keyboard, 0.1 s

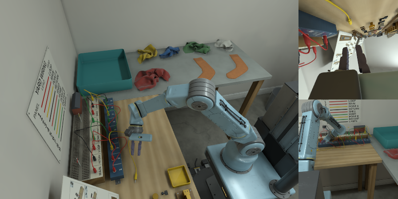R -67 768 454, -7 57 -82, 100 0 -9, 17. Base. Camera 865, 0 69 72, 100 0 0

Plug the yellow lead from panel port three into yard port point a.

> f6 s4
